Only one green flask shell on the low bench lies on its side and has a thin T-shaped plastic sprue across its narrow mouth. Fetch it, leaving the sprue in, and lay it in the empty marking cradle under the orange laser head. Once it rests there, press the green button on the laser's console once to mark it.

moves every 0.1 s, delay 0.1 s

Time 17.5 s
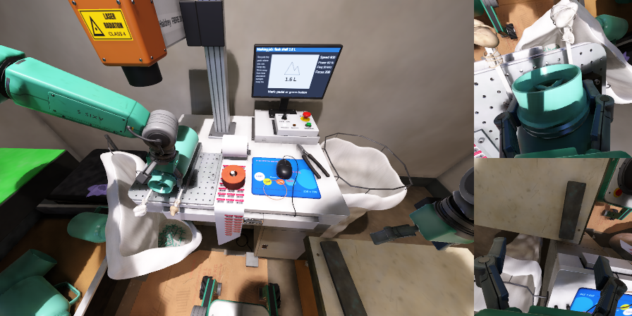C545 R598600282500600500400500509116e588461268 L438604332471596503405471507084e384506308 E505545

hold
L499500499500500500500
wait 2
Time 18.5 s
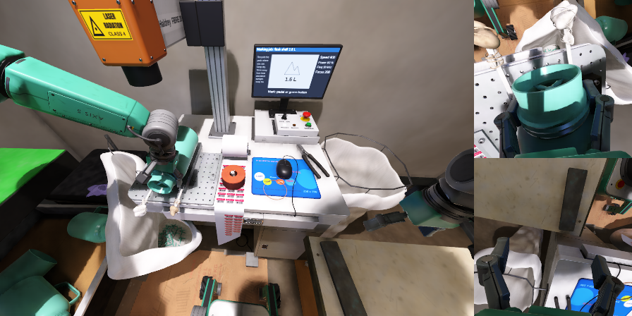C545 R596598292500600503400500509101e585461269 L438603331470596502405470507084e384506307 E505545

R489491552506500500460 L495474468500500500500
R489491553506500500460 L495476465
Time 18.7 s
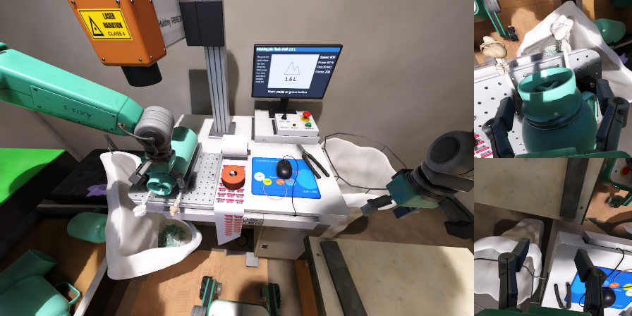C545 R594596303501600507400500509062e581462271 L438598326471596503405471508116e382502305 E505545

R490491554506500500460 L495480466
R490491554506500500477 L496486472
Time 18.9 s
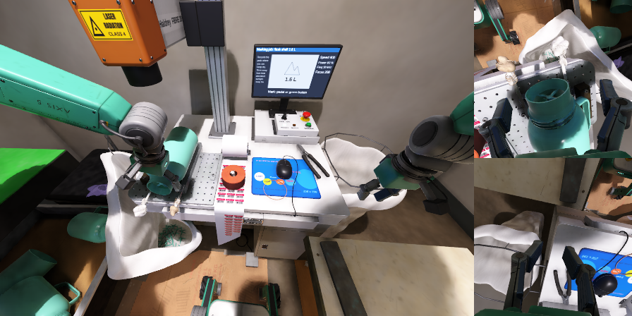C545 R592595314501599510400500509023e579463274 L437593319471596503405471508116e379499301 E505545

R490492553506499499500 L496491480
R490492553506500499500 L497496490
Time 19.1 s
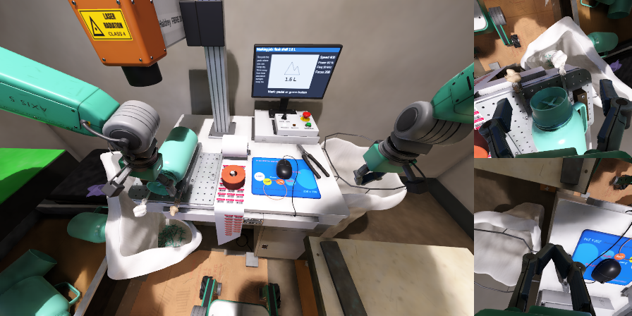C545 R590593325501599514400500509000e576465276 L437589313471596503405471508116e377496299 E505545

R489491553506500500500
R489491553506500500500
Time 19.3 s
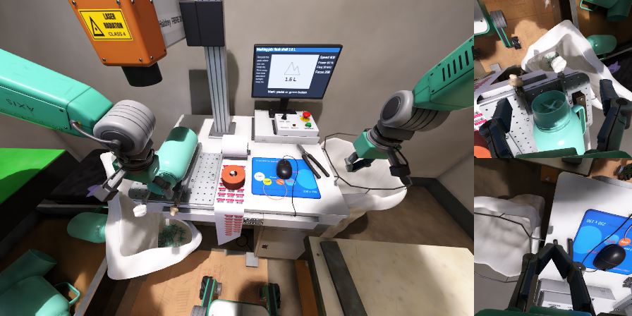C545 R588591337502598518400500508000e574467279 L436588311471596503405471508116e376496298 E505545

R490491553506500499500
R490492553506500499500
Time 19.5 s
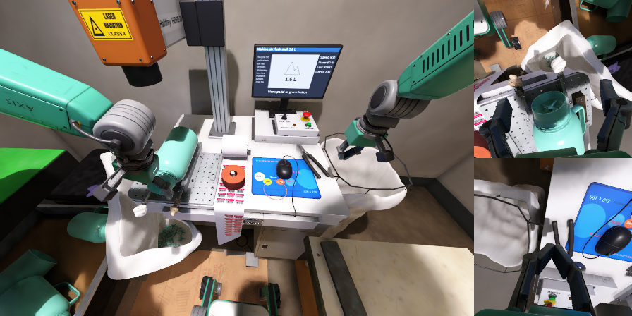C545 R586589348502598521400500509000e572470283 L436588311471596503405471508116e377496298 E505545

R490492553507500500500
R490492552507500500500
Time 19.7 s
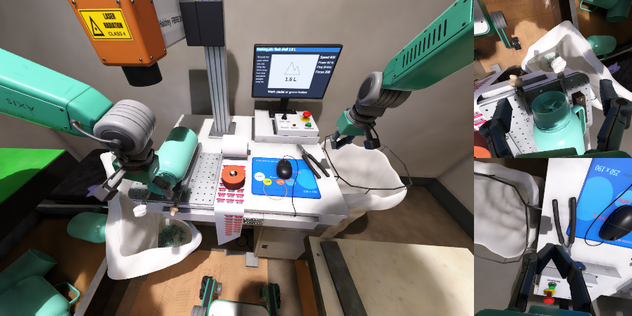C545 R584587359502597525400500509000e569474286 L436588311471596503405471508116e377496298 E505545

R491492552507500499500
R491493553507500499500
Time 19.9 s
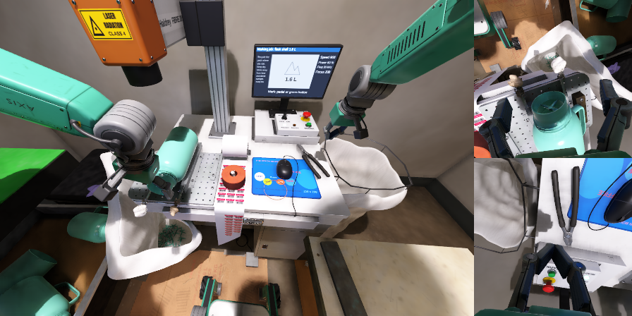C545 R582585370502596529400500509000e568478290 L436588311471596502405471508116e377496298 E505545

R492496553506500499500
R494502551504500500500
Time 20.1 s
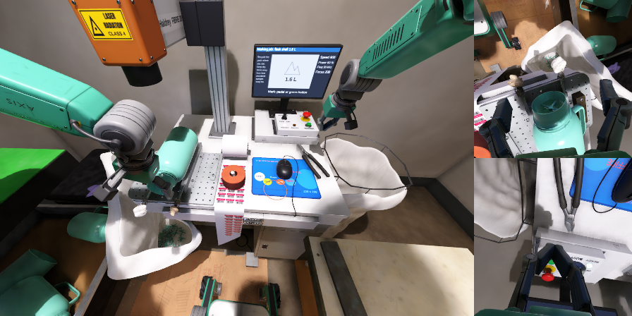C545 R581584382503594534400500508000e567484294 L437588311471596503405471508116e377496298 E505545

R497508547
R500512535502500500500
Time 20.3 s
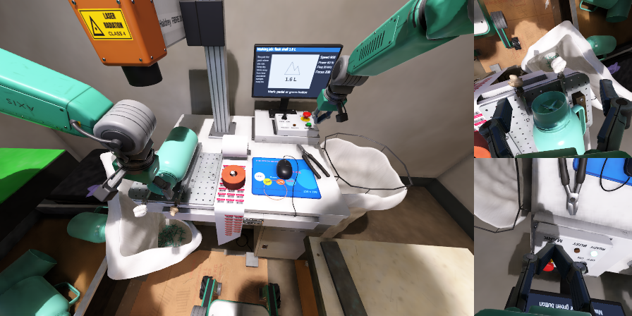C545 R579584393503593536400500508000e566492299 L437588311471596503405471508116e377495298 E505545

R502511523
R501506510
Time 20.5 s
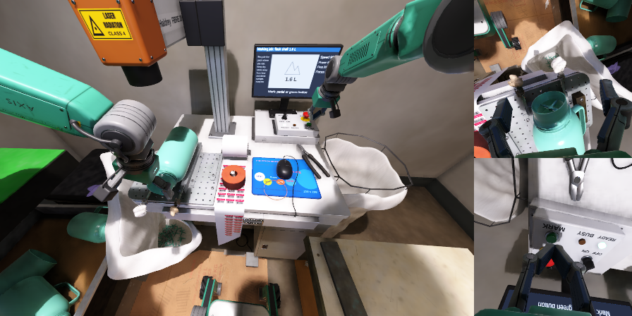C545 R579586401503593536400500508000e567501303 L437588311471596502405471508116e377495297 E505545

R500502502
hold
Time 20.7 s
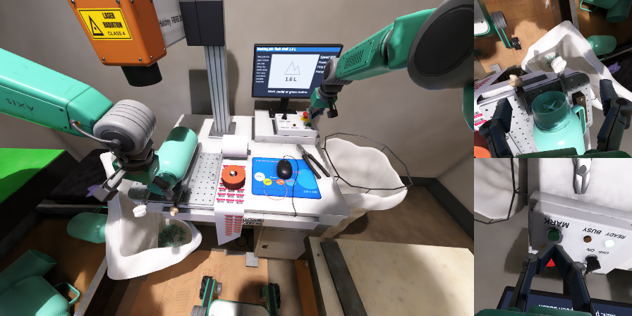C545 R580588404503593537400500508000e567505305 L437588310471596502405471508116e377495297 E505545

hold
hold
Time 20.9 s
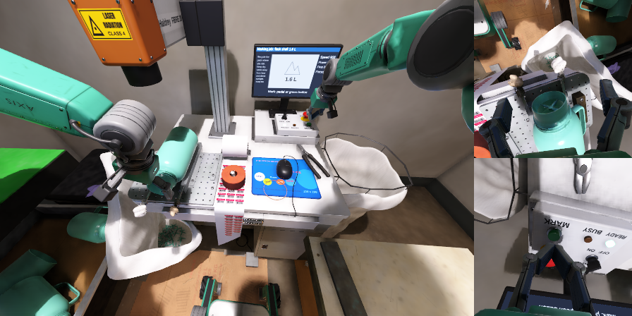C545 R580588404503593537400500508000e568505305 L437588310471596502405471508116e377495297 E505545

hold
R498500499
R497500499
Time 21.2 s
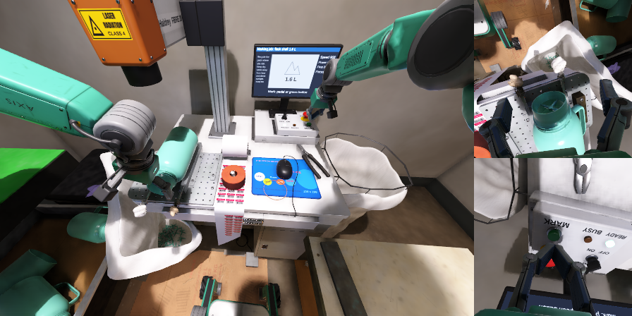C545 R580588404503593537400500508000e568505305 L437588310471596502405471508116e377495297 E505545

hold
hold
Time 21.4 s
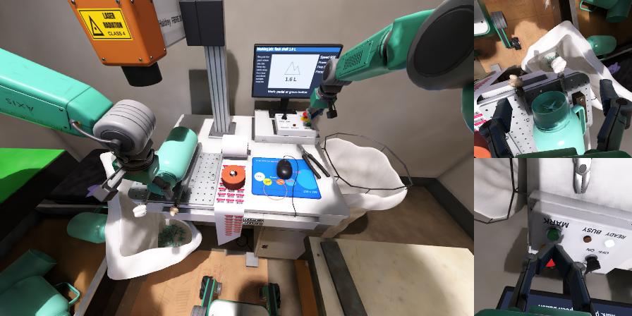C545 R579588404503593537400500508000e567505305 L437588311471596502405471508116e377495297 E505545

R499500498
hold
R500503500
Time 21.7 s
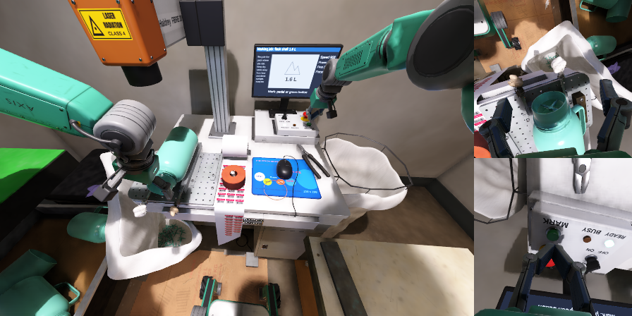C545 R579588404503593537400500508000e567505305 L437588311471596502405471508116e377495297 E505545

R501509503
R502514504
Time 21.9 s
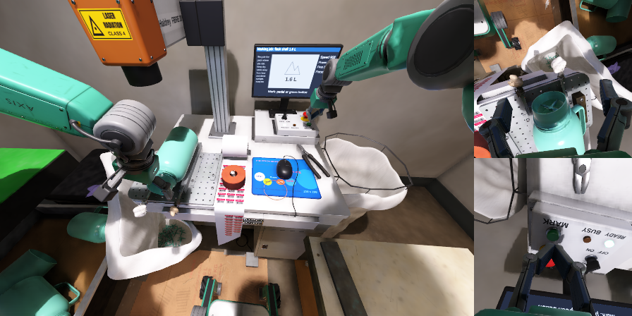C545 R579588404503593537400500508000e567505305 L437588311471596502405471508116e377495297 E505545

R501514502
R499512499
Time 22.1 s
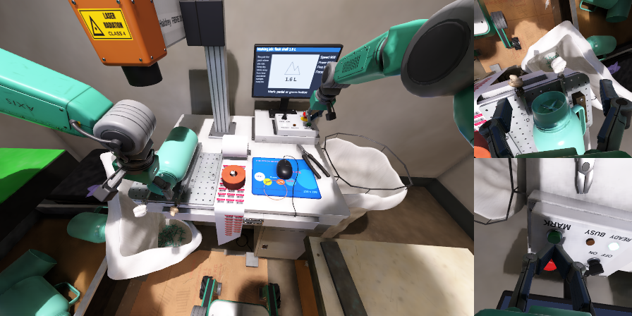C545 R580591405503593537400500508000e568508306 L437588311471596502405471508116e377495297 E505545

R498510498
R498509498
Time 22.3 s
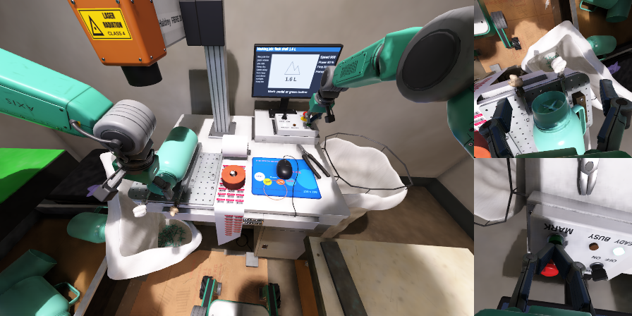C545 R580594405503593537400500508000e568510307 L437588310471596502405471508116e377495297 E505545

R498507498
R498501498
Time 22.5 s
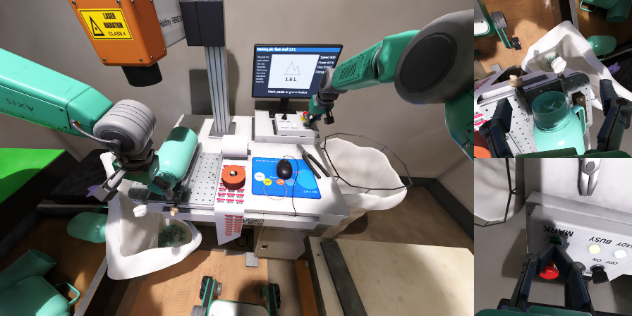C545 R580595406503592538400500508000e568510307 L437588311471596503405471508116e377495298 E505545

R498490498499499500500
R498476492
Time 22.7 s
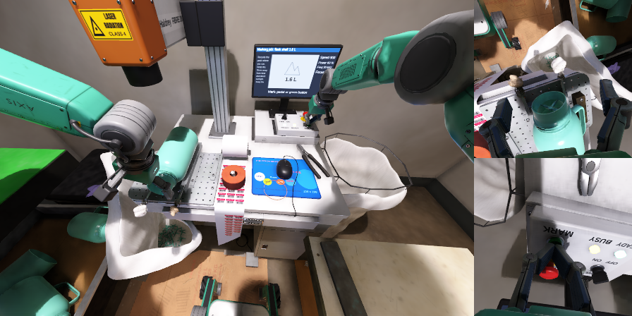C545 R580595406503592538400500508000e568510307 L437588311471596503405471508116e377495298 E505545

R497465484
R496462474500500500540
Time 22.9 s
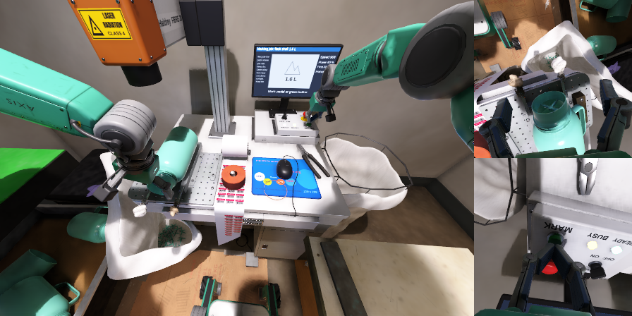C545 R580591404503593537400500508000e568507305 L437588310471596502405471508116e377495297 E505545

R495467465500500500540
R495475463500500500540e498460478
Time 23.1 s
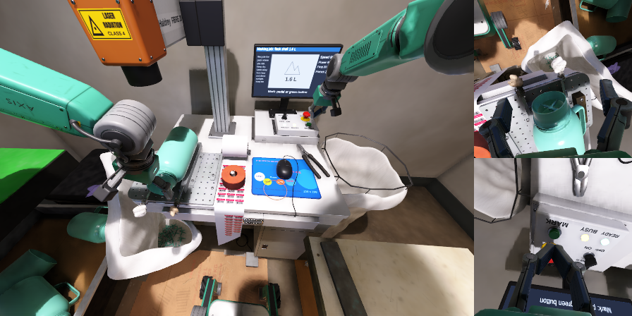C545 R580583400503593537400500508000e567497302 L437588310471596502405471508116e377495297 E505545

R496484468499500500540e499472482
R497492478499500500540e504485490
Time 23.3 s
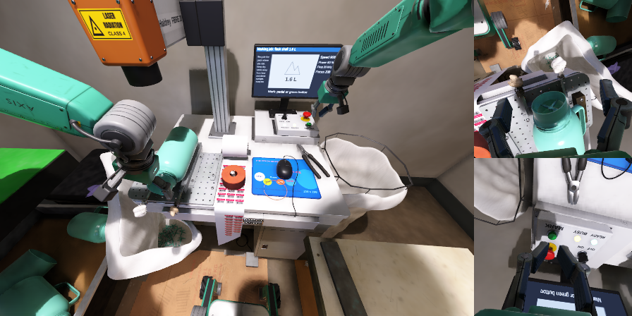C545 R579577392503592538400500508029e565487296 L436588311471596502405471508116e377496298 E505545

R498498490499500500540e508496497
R499500497500500500540e508502502
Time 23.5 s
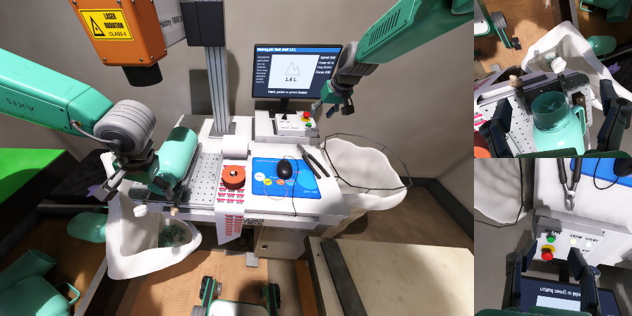C545 R579575387503593538400500508059e564482293 L437588311471596502405471508116e377496298 E505545

R499501499500500500533e508505504
Re509505504
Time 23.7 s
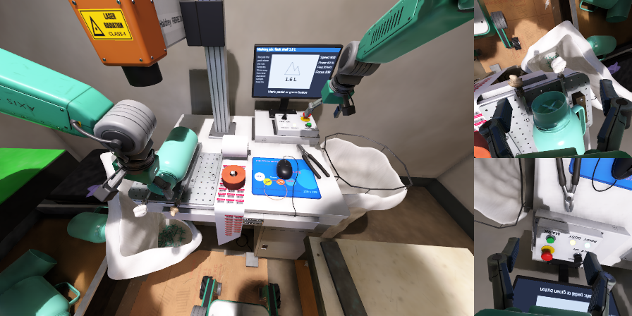C545 R579575386503593538400500508098e564482293 L437588311471596502405471508116e377496298 E505545

hold
hold
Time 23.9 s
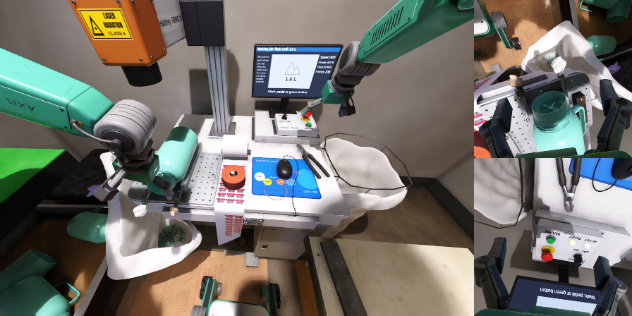C545 R579575386503593538400500508116e564482293 L437588311471596502405471508116e377495298 E505545

hold
hold
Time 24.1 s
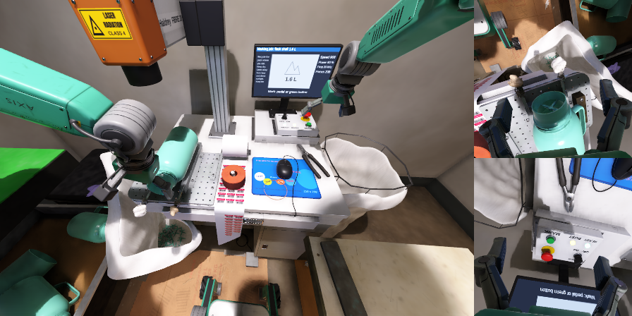C545 R579575386503593537400500508116e564482293 L437588311471596502405471508116e377495297 E505545

hold
hold
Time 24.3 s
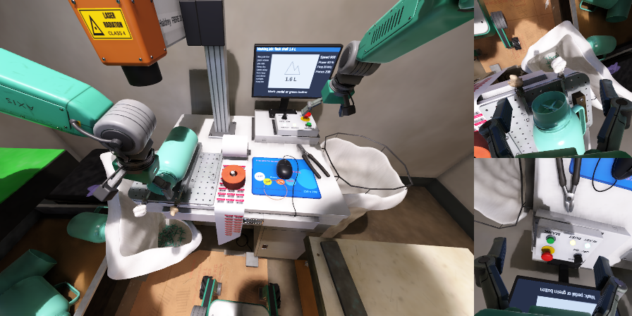C545 R579575386503593537400500508116e564482293 L437588311471596502405471508116e377495297 E505545

hold
hold
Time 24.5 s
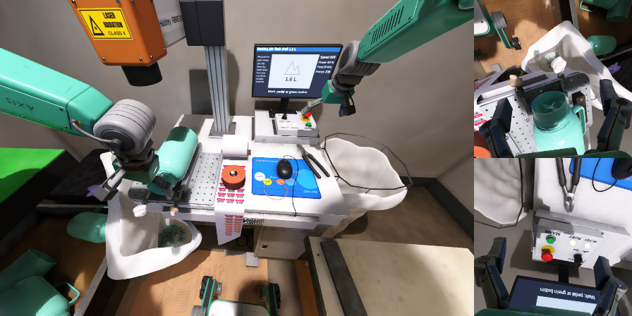C545 R579575386503593537400500508116e564482293 L437588311471596502405471508116e377495297 E505545

hold
hold
